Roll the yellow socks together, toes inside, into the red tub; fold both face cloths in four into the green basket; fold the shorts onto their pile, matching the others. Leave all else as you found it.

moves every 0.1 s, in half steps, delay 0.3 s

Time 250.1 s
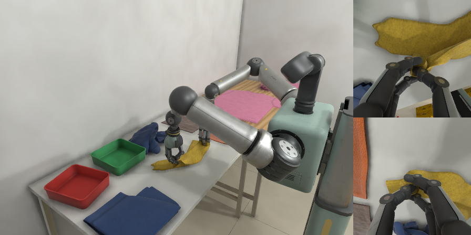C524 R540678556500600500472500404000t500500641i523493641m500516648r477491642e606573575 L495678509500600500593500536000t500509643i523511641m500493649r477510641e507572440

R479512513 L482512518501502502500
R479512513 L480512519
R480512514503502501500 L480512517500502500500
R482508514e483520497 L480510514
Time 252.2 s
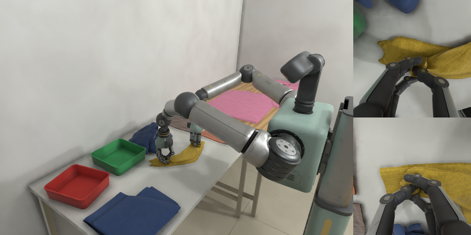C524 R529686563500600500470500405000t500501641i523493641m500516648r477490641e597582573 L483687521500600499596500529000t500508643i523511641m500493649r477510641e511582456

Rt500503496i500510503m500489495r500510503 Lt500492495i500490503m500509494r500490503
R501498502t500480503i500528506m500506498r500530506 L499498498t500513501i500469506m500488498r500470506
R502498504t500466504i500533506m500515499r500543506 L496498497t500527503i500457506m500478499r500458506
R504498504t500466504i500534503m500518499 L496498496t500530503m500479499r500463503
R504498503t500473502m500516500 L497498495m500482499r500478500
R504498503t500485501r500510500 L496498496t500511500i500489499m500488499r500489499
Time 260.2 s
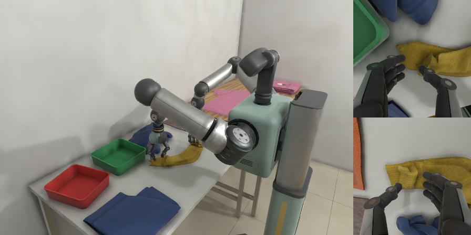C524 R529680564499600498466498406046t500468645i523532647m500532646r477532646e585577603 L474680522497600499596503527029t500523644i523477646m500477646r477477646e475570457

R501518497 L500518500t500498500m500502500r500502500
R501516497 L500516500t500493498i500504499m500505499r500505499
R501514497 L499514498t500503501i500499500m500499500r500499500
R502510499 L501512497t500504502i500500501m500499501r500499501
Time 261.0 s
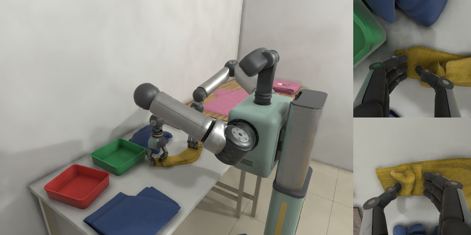C524 R528687563499600497465497406048t500467645i523532647m500532646r477532646e582582603 L473688523497600499596503527017t500517643i523482646m500482646r477482646e474575460

hold
Rt500499501 Lt500504501
Ri500499500
hold
Rt500497500i500501500m500502500r500502500 Lt500501501i500502500m500502500r500501500
Rt500492500i500506500m500506500r500505500 Lt500497501i500505500m500505500r500505500
R504502503t500487500i500511500m500511500r500509500 Li500505500m500505500
R503502505t500483500i500515500m500515500r500511500 Lt500496500i500505500m500505500r500505500
R503500505t500479499i500518499m500518499r500512500 L501502497498500501500t500495500i500505500m500505500r500505500
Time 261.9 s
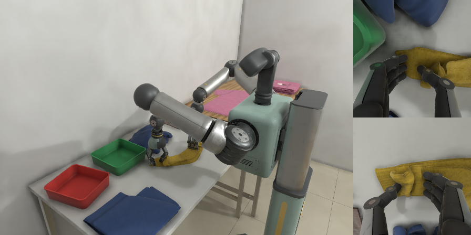C524 R528688563499600498465498406049t500466645i523533646m500533646r477533646e582582603 L473688523497600499596503527020t500520644i523482647m500482647r477481646e474575460

R504500507t500478498i500518499m500518499r500511500 Lt500495500i500505500m500505500r500505500
R505500506t500482498i500515499m500514499
R504500504m500503500 Lt500497499i500503499m500503499r500502499
R503500505t500494499i500500501m500496500 Lt500488495i500507497m500507497r500506497
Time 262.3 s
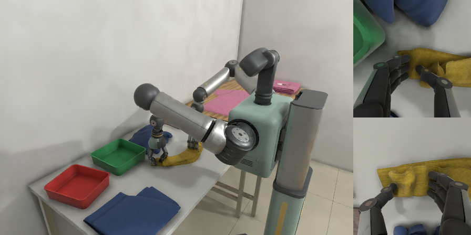C524 R528688564499600498465497406081t500450645i523548646m500549646r477544646e583582604 L473688523497600499596503527010t500515645i523488647m500488647r477487647e474575460

R503498505t500508501i500498501m500498501r500499500 Lt500482491i500510495m500510495r500510496
R503498505t500516502i500495501m500497501r500496500 Lt500486494i500508497m500508497r500507498
R504498503t500508501i500498500m500497500r500501500 Lt500490495i500503499m500507497r500503499
R504500503t500505501i500495500m500495500r500501500e499494498 Lt500493497i500500501m500507498
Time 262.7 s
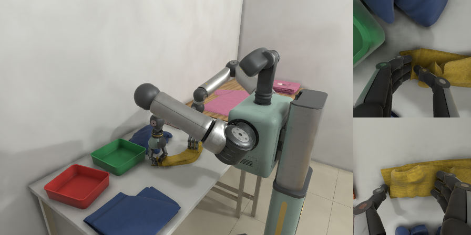C524 R529688566499600497465497406101t500437643i523559646m500556646r477550646e584582604 L473689523497600499596503527002t500511644i523492646m500492646r477491646e474575460

R504500503i500495500 Lt500495498i500498502r500499501
Rt500498500i500499500m500499500r500499500 Lt500496498m500506498r500498501
R503500501t500506501i500496501m500495501r500494501 Lt500497499i500498501m500505499
Rt500513500i500493500m500491500r500490500 Lt500498499r500498501
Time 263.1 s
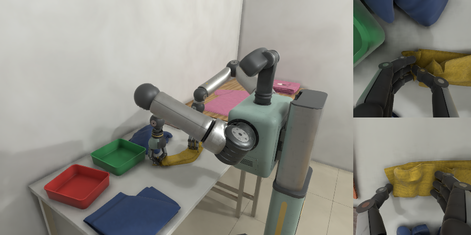C524 R529688567499600497465497406088t500447645i523555646m500553646r477549646e585582604 L473689523497600499596504527000t500507643i523498643m500491646r477497644e474575460

Rt500514500i500492501r500490500 Lt500499500i500498501m500504499r500498501
Rt500509500i500494500 Lt500499500i500498501m500503499
Rt500503500m500496500 Lt500500501i500498501r500498501
Rt500499500 Lt500501501m500503500
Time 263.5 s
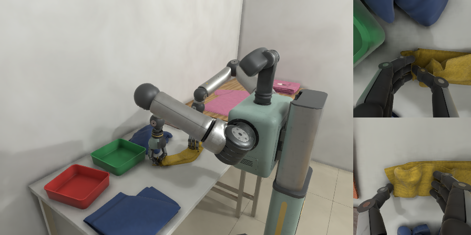C524 R529688567499600497465497406076t500453645i523550647m500547647r477544647e585581604 L473689523497600499596504527000t500508643i523496645m500491646r477495645e474575460

Rt500501499i500495500m500495500r500495500 Li500498501m500502500
Rt500500499r500496500
R502498499 Lt500499499i500500501m500503499
R502490499i500497500m500497500r500497500 L504494498499500503500t500492496i500504498m500507497r500504498
R502478499 L506488499498500505500t500484491i500509496m500512495r500509496
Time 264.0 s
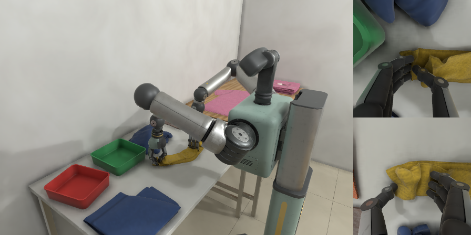C524 R529688567499600497465497406066t500459645i523545647m500542646r477538647e585582604 L473688523497600499596504527000t500509644i523494646m500492647r477493646e474575460

R503466501i500498500m500498500 L507482501498502510500t500478488i500511494m500514494r500511495
R506460504 L509478500497502513500
R512460510502502499500t500497500i500501500m500504500r500507500 L511476499497502513500t500481489i500505498
R517464516t500494500i500504500m500508500r500511500 L513478500497502513500m500517493
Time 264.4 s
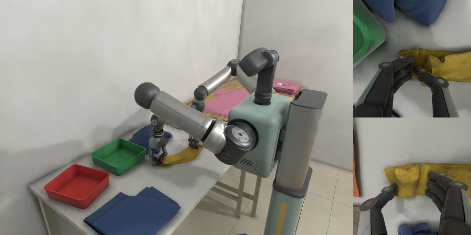C524 R530686567499600497465497406063t500459645i523542647m500539646r477536647e586580604 L474687523495600498596506527000t500508643i523498645m500492647r477496644e475574461

R521468519502504499500t500491500i500508500m500511500r500514500 L513482500497504513500r500502500
R522472522502506499500t500491500m500509500 L514482502497504513500t500483490m500518493
R525476523502504499500r500506500 L513484500497502513500
R526476525502504499500 L515486499497502513500t500482490i500501500
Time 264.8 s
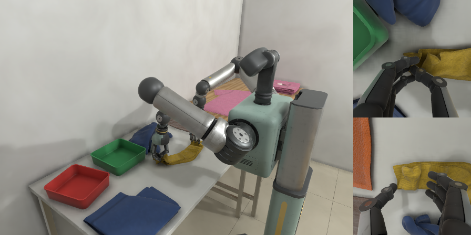C524 R532678570500600498464498407067t500457645i523543647m500541646r477540647e591577605 L475683523486599496596515525000t500504642i523505641m500489647r477503641e478570464

R522478522502504499500e533490503 L513486500496502511500r500502500
R521480519502504499500i500501500e524490499 L511488499496502511500m500519492
R516484514 L509492500497502508500t500483489i500501499m500520492r500502499
R512488510502502499500 L508494498498500505500i500502500
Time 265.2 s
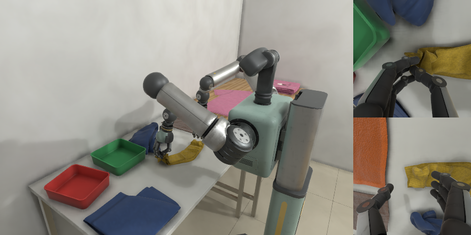C524 R538672576500600499460499408084t500449645i523549647m500550646r477550647e601574606 L479679524475597494594526522000t500503642i523506641m500489648r477504642e483566469

Lt500482489m500521492
L501498497i500501500
Lt500484490
Lr500501500
